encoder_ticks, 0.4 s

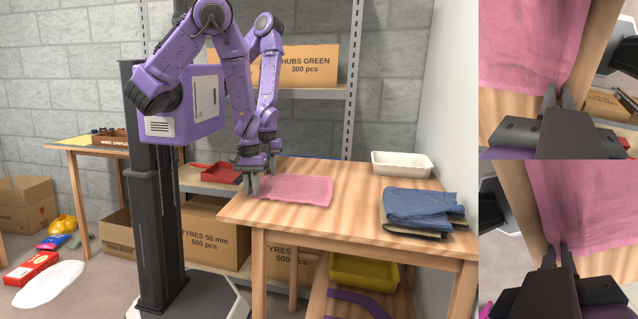R joints 137 8 30 136 -76 -31 18, 326 -113 15, 8 0 -100, 100 0 8, 15. L joints 139 1 31 134 -71 -27 15, 326 98 15, 8 0 -100, -100 0 -8, 15. Torso joints 709. Base. Camera 618 -1017 393, -33 90 -28, 94 34 -1
3605,2138,2394,3590,1185,1691,2250,15,3628,2064,2403,3574,1245,1742,2223,15,709,0,0,2048

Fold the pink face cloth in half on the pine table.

3598,2144,2392,3578,1198,1686,2231,15,3618,2075,2402,3561,1262,1729,2201,15,709,0,0,2048
